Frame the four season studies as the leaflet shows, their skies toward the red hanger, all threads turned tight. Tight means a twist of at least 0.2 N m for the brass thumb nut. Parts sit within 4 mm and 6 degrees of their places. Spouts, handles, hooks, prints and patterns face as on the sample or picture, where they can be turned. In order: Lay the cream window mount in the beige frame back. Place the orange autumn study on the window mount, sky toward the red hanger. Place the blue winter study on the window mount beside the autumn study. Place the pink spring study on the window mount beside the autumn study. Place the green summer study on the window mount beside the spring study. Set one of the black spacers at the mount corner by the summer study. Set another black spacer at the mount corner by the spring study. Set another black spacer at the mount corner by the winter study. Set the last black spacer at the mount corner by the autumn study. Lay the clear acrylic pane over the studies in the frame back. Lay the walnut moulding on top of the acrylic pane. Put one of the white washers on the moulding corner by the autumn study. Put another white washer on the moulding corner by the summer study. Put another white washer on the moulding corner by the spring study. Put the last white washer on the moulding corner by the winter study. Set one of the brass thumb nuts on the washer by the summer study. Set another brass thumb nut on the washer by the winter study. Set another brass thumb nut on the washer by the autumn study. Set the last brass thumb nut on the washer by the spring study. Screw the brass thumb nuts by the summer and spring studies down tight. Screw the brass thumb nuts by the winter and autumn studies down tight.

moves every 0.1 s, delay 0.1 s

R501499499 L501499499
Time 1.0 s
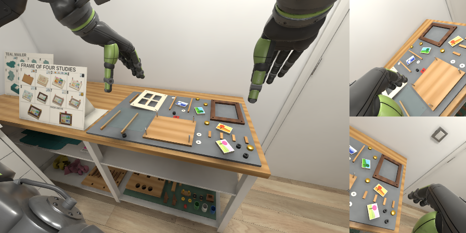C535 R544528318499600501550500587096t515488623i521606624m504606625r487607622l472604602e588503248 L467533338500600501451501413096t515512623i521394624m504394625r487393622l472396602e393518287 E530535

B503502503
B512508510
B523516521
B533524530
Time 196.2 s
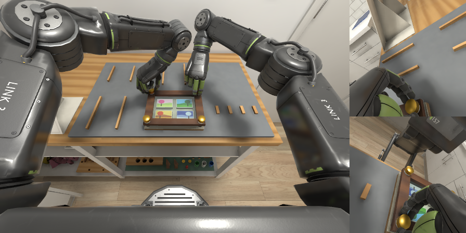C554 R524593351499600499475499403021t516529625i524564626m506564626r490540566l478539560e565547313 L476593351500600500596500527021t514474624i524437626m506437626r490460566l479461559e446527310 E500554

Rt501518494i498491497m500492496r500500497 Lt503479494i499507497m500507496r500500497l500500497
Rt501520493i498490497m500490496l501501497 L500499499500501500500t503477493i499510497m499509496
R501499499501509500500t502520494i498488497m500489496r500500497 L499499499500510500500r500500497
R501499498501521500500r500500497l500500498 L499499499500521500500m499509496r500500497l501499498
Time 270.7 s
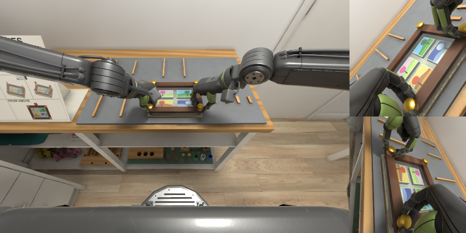C554 R525595331500600500423500564017t514531624i524564625m506563625r490543556l478541551e613533287 L477595330500600500458500409017t516469624i524437625m506437625r490457556l478458551e400515289 E500554

R499499499500534500500t504519494i498489497m500491496 L498499500499533499500
R500499499501532500500t503520493i498489496m500490496 L499499501500530499500e488512497
R500499499501530499500t502514496i498492498m500493497 L499498501500528499500e483530502
R499499500500529499500t502513496 L500498501500529499500t499484494i499509497m500509496e482541505
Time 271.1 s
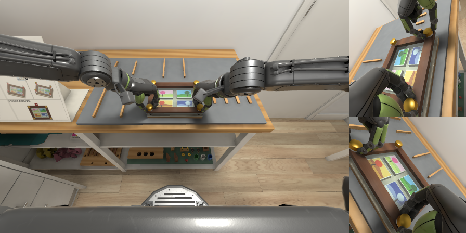C554 R525595331499600500457499590017t515531624i524564626m506563625r490543556l478541551e609533291 L476595330499600500424500435017t515469624i524438625m506437625r490457556l478458551e395516285 E500554

R500499500500533500500 L500499501500532499500t499482494i498510497m500510496e486549508
R500499500500536500500t502515495i499491497 L500498501499536499500t499480493e492551511
R500499500500540499500t502516495 L500498501499540500500e505544517
R500499500500545499500 L500498501499545500500
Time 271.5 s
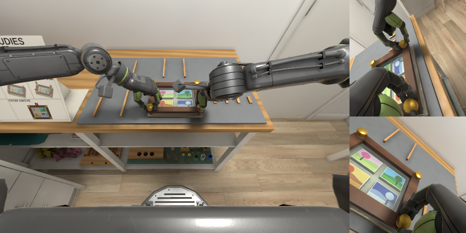C554 R525595331500600500510500599018t515530624i524563625m506562625r490543556l478541551e599531299 L476595330500600500401500483017t515469624i524438625m506437625r490457556l478458551e390535288 E500554

R501498500500550499500t503518494m500493497e454495521 L501498500500549500500
R501498500500551499500t503520493i498491497m500492496e451480514 L502498500500551499500
R501498500501551499500t504521493i498490497e451470506 L502498500499552500500
R501498500501552499500e455474502 L502498500499552500500
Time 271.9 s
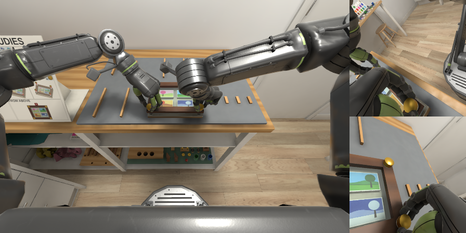C554 R524595330500600499567501574017t515530624i524563625m506562625r490543556l478541551e581526306 L476595330500600501410500544017t515469624i524438625m506437625r490457556l478458551e399544298 E500554

R501498500501549500500t502513496i499494498m500495498 L502498499499548500500t499488496i499506498m500506497
R501497500501540500500t500502500i500499500m500499500e480500504 L502498499500539500500t500498500i500501500m500501500
R501498500500524500500t500498500i500502500m500501500e486494500 L502498499500524501500t500502500i500498500m500498500
R501498499500499500500t501496500i500504500m500503500e494487495 L502498499500499501500t500504500i500496500m500496500
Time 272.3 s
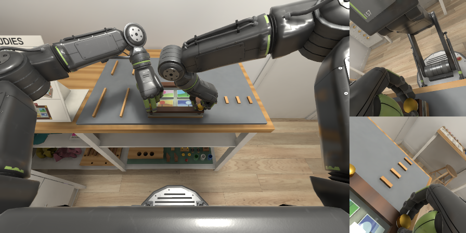C554 R524595330500600500599500511019t514529624i525563625m507564625r490543556l478541551e566521307 L476596330501600500463500593019t515470624i524437625m506436625r490457556l478458551e414546306 E500554

R501498499500476501500t501496500i500505500m500504500e506489494 L501498498500476501500t500505500i500495500m500495500r500501501l500501501
R501499498499460501500m500503500 L500498498500460501500t500505500i499495500r500501502l500501504
R501499498499452500500m500503500r500499502l500499501 L500499499500452500500t500503500r500502506l500501503e462497479
R501500498499449500500i499501500r500500504l500499504 L500500499500449500500t500501500i500499500r500501504l501502506
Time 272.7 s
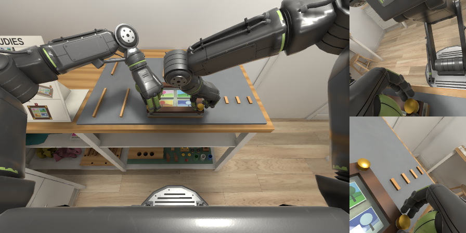C554 R525595331500600500587500548028t514525624i525568625m507567625r490543556l478541551e568516305 L477595331500600500430500571029t515476624i524431625m506431625r490458557l478459553e409546304 E500554

R501499499499449501500r500499504l500499503 L500499498500449500500r500502506l500500503
R501500499499449501500r500497504l501499506 L500499498500449500500r500501505l500500503e468489473
R501500498500451501500r500497504 L500499499500451500500l500500502
R501499498500457501500t501500500r500498504 L501499499500456500500e485476481
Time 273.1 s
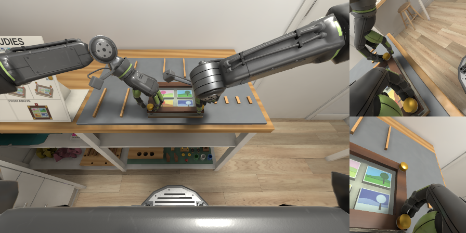C554 R525595331500600499530501595029t514525624i524569625m507569625r490541561l479540556e585516300 L476596330499600500400499504030t515476624i524431625m506431625r490460564l478460557e394543293 E500554

R501499499500462501500r500500502l500500502 L501499498500461500500r500500501
R501499499500464501500r500500502 L501498498500464500500l501500501
R501500499500465500500e528508483 L501499498500465500500
R501500499500466500500r500500502 L501499499500465500500e502493500
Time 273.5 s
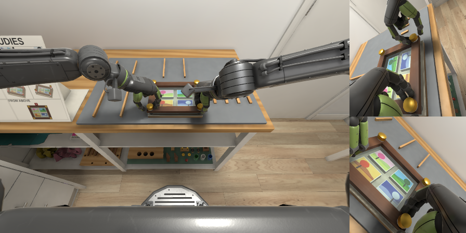C554 R525595331500600500474500597029t515525624i524569625m507569625r490540565l479540559e601520293 L476595330500600500414500450030t515476624i524431625m506431625r490460566l479461559e389533287 E500554

R500499499500466501500 L500499499500466500500
R500499499499467501500 L500499500500467500500
R501499500500469500500 L501498500501468501500
R500499500500469500500 L501499499500469501500
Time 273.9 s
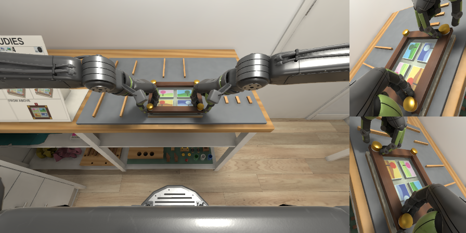C554 R525595331500600499436501577029t515525624i524569625m507569625r490540566l479540559e609522287 L476595330500600499443500418030t515476624i524431625m506431625r490460566l479461559e391531288 E500554

R500499500500468501500e509523502 L500499499500468500500
R499499500500468501500e511537505 L500499500500468500500
R500500499500466500500e506543509 L501499500500467501500
R500499499500460500500e496544515 L501500499500461501500
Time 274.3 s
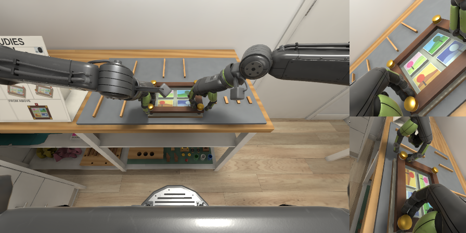C554 R525595331500600500406500535029t515525624i524569625m507569625r490540566l479540559e612531288 L476595330500600500492500400030t515476624i524431625m506431625r490460566l479461559e399529294 E500554

R500499499500454501500 L500499499501455500500
R500499499500450501500 L500499500501451500500e545497521
R499498500501449501500 L500499500500449501500e545497518
R499498500500448500500 L500499499499448501500e548484511
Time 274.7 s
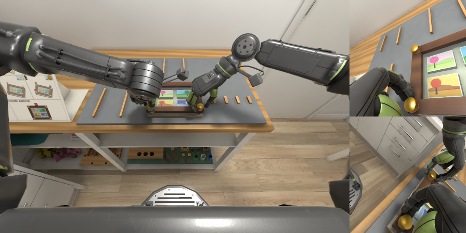C554 R525595331500600499403500478029t515525624i524569625m507569625r490540566l479540559e607545295 L477595330501600500547500412030t515476624i524431625m506431625r490460566l479461559e415527303 E500554

R499499500500448500500 L500499499500448501500t500499500e546476504
R499499499500449500500t500506499i500497499m500497499r500501499 L499498500501449501500t500494499i499503499m500503499e537487503
R499499499500450500500t500503500i500496500m500496500r500501500 L500499499501450500500t500496500i500504500m500504500e527499504
R499498500500457499500t500509500i500491500m500495500 L499499499500457500500t500498500m500502500e519500503
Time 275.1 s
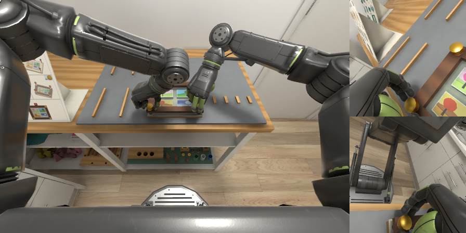C554 R525595331499600500453499412026t515527624i524567625m507568625r490540566l479540559e591547306 L477595330500600500598500478026t515473624i524432625m506432625r490460566l479461559e433520306 E500554

R499499500501467499500t500498500i500497500m500496500 L499499499500468500500t501493498i500503499m500503499r500500499l500500499e520488497
R499499499501481499500i500495500m500498500e485494505 L499499499500482500500t501484495i499508498m500507497r500500497l500500497e516485495
Rt500506498i499497499m500497499r500500499 Lt502479493i499509497m500510496
Rt501516496i499493498m499494498r500500497l500500498 Lr500500497
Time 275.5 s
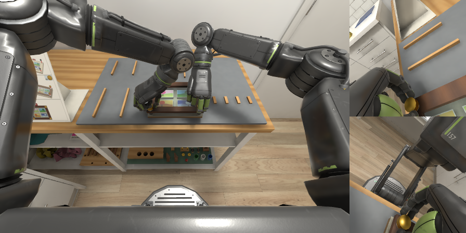C554 R525595331500600500492500400022t515526624i524563626m507564625r490541566l479540559e580546310 L477596330500600500598500518019t515470623i524436625m506436624r490460564l479461558e441517306 E500554

R500499500500500500500t502523493i498490496m499491496 Li498509498m500507498r500500497l501499498
Rt502520494m499491496r500500497l501500497 Lt502484495i498507498m500505498l501499498
Rt501520494i498489497m500490496r499500497 Lt502487496i499506498m500504499r500500497l501499498
Rl501501498 Lt502488497m500503499r500500497l500500498
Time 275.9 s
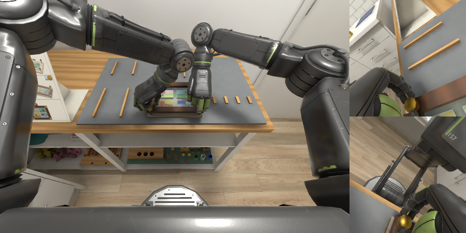C554 R525595331500600499492499400018t516530624i524562625m506563625r491541563l479540557e579546310 L477596330500600500598500518018t515470624i524436625m506437624r490460561l479460555e442516306 E500554

Rr500500497l500500498 Li499505499l500500498
Rl500500498 Lt502486496i499506498m500504498r500499497l500500498
R498497499r500501497l500500498 Lt502487497i499505499m500503499l500499498
Lt502485495i499507498m500505498
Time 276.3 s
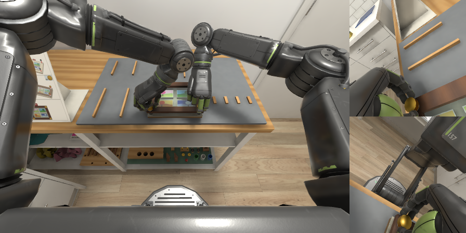C554 R525595331500600500492500400017t515530624i523562626m506563625r490540560l479540554e579546310 L477596330500600500598500518018t515470624i524436625m506437624r490460558l479459552e442516306 E500554

Rr500501498l500501498 Lt502487497i499506499m500504499r499499499
Ll500499499
Rr500501498l500501498 Lr499498499
R499497499501505500500 L499499499500505500500
R500497499501516500500 L499499499500516500500
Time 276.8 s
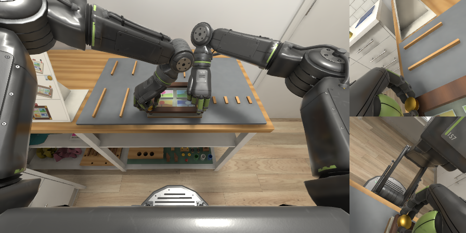C554 R524595331500600500491500400018t515531624i524562626m506564625r490542557l478541552e579546310 L477595330500600500599500517018t515469624i524436625m506436625r490458556l478458551e441516306 E500554

R500498499500529500500 L499499499500529499500
R500498499500542500500e531500487 L499499499500541499500e487489493
R500498499500549499500 L499499499500548500500
R500498499501551500500e540497478 L499499499500551500500
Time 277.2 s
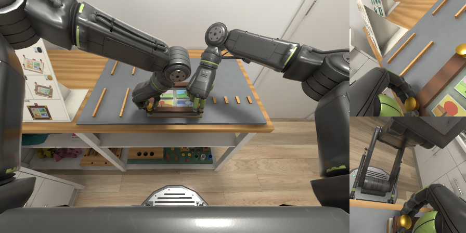C554 R525595331500600500446500416018t515530624i524562626m506564625r490542556l478541551e588546307 L477595330500600500595500469018t516469624i524436625m506437625r490457556l478458551e438513304 E500554

R500498499501551500500 L499499499500552499500t501486495i498508497m500505498
R500498499500552500500e537492473 L499499499500551499500t501484495i498509497m500506498e462495487
R500499499500551500500 L499499499499550500500t500486495i498508497m500505498
R500499498501548500500e525484476 L499499499499547500500t501484494i499509497m500506497e457503485
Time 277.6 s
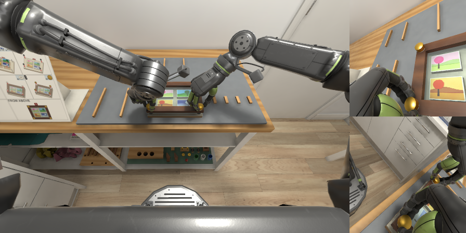C554 R525595331501600500403500477018t514530624i524562626m506564625r490542556l478541551e605544297 L477595330500600500548500412018t516469624i524436625m506437624r490457556l478458551e425510299 E500554

R500499498501545500500e516477480 L499499499500545499500t501483494
R500499498500540500500 L500499498500541499500
R500498498500537500500 L500499498500537499500i498510497m500507498e467509484
R500498499500535500500 L500499499500534499500t501485495i498509497m500506498
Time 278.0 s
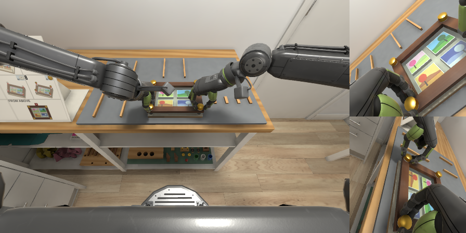C554 R525595331500600500408500538017t514530624i523562626m506564625r490542556l478541551e613536288 L477596330500600500486500401017t516468624i524435625m506436624r490457556l478458551e407513292 E500554

R500499498500534499500e496492501 L500499499500534499500t501483494i498510497m500507498
R500499498500535499500 L500499498499534500500t501485495i498509497m500506498e487497486
R500498499501535499500t504519494m499489495r499501500e492499509 L500499498499534500500t500489497i499507498m500504499
R500498499501532500500 L500499499500532500500t500489497i499508498
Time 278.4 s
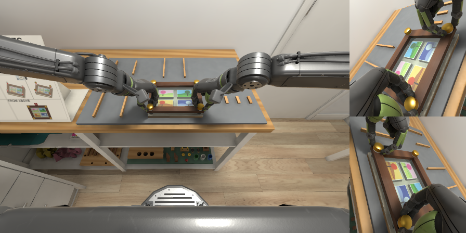C554 R525595331500600500438500578017t514531624i523562626m506564625r490542556l478541551e612531287 L476595330500600499440499420017t516468624i524435625m506436624r490457556l478458551e398514286 E500554

R500498499500530500500 L500499500501529499500t500486496i499509498m500506498e485521500
R500498499500529499500 L500499499500528499500t500488496i499508498m500505498e480539504
R500498499500530499500 L500499499500530500500t500488496i499507498m500504499e482547507
R500498499500534500500 L500499499500534500500e490550511
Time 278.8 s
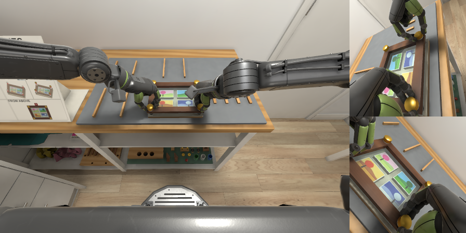C554 R525595331500600500472500596017t515531624i524562626m506564625r490543556l478541551e606531293 L476595330500600500415500448018t515469624i524436625m506437624r490457556l478458551e393522285 E500554

R500498499500537500500 L500498499500538500500i498507498e498549514
R500498499500542499500 L500499499500543499500t501489497
R500498499501548499500e454494522 L501499499500548499500
R500498499501551499500e453493519 L501499499501551500500
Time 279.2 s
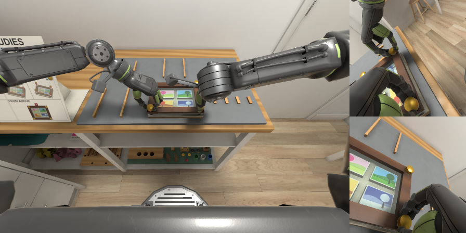C554 R524595331500600500534501594017t516531624i524562626m506564625r490543556l478541551e593528301 L476596330500600499400500509018t515469624i524435625m505436625r490457556l478458551e392541291 E500554

R500497499500552499500e451481511 L501498499501553500500
R501497500500551499500e452473504 L500498499500553500500
R501497500501551499500t501518494i499491496m500491496e458476500 L500499499500552500500t500490497i499507498
R501497500501545500500t501508498i499496499m500496499 L501498499500545500500t500495499i500503499m500502499
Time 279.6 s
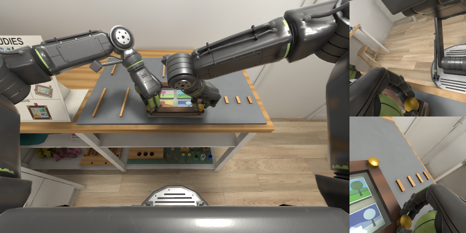C554 R524595331500600499589500545017t515530624i523562626m506563625r490543556l478541551e573521306 L477595331500600500434501575018t515469624i523435625m505436625r490457556l478458551e406545302 E500554

R501497500501536500500t500499500i500501500m500501500 L500499499500535500500t500501500i500499500m500499500
R501498499500513500500t501498500i500503500m500503500 L500499499500513501500t500502500i500497500m500497500
R500498499500488500500t501496500i500505500m500504500e502496498 L500499499501489501500t500504500i500496500m500496500
R500498499500468500500t501496500i500508500m500505500r500499502l500499502 L499499498501469501500
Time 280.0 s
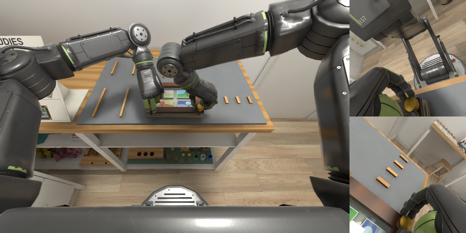C554 R524595331500600500599500510022t515527624i524564625m506566625r490543556l478541551e564520307 L477596330500600499465501594022t515471624i524433625m505434625r490457556l478458551e417546307 E500554

R500499498500456500500t500496500i500505500m500503500r500500504l501497503 L499499498500456500500e464498482
R501500498499450501500t500498500r500499504l501498505 L500499499500450500500t500502500i499500500r500500503l500502503
R501500498499449501500r501497504e534493488 L500498499500448500500t500502500i500501500m501499500r500501504l500501503
R501500498500449501500m501500500r500498504 L501499498500448500500i500501500r500502507l500501503
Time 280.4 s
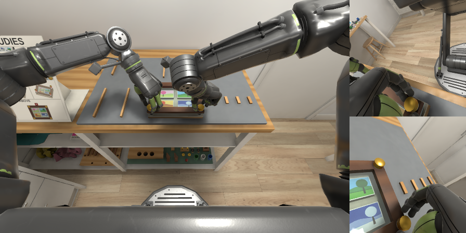C554 R525595331500600500573500568031t515524624i524570625m506569625r490542560l479539555e573516304 L477596331499600500416500554027t515474624i523431625m505432625r490457557l478459552e404545301 E500554

R501499498500449500500r500499505l500500502 L500499498501448500500i501500500l501502505e468486472
R502500498500453500500 L500499498501453500500i500499500r500499504e477479476
R501499499500459501500r500500502l500500502 L501498499500459500500r500500502l501501504
R501499499499463501500r500500501e535508481 L501499499500462500500r500500502e494477488
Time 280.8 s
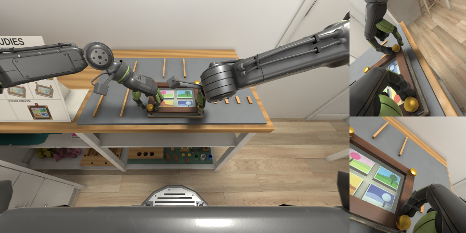C554 R525595331500600500510500600031t515524624i524570625m507569625r490540565l478539557e590516298 L476596331499600500401499484029t515475624i524431625m506431625r490459564l479461557e391540290 E500554

R501500500499464500500l501500502 L501499499500464500500l500500502
R501499499500465501500 L501498498500465500500e500486496
R501499499500466501500 L501499498500466500500r500501501e501497501
R501499499500467500500e513498487 L500499499500466500500
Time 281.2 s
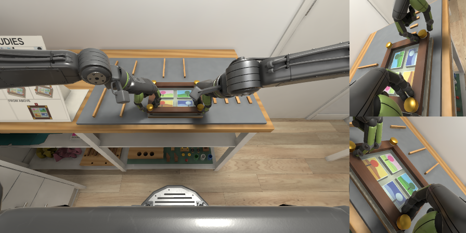C554 R525595331500600500458500591031t515524624i524570625m507569625r490540566l479539559e604520290 L476595330500600500422500437029t515475624i524431625m506431625r490459565l478461559e389531286 E500554

R500500499500469500500 L500499500500468500500
R500499500500470501500 L500498500500469500500
R500499500500469501500e511520499 L501499499500469500500
R500498500500468501500e513535503 L501499500501468501500
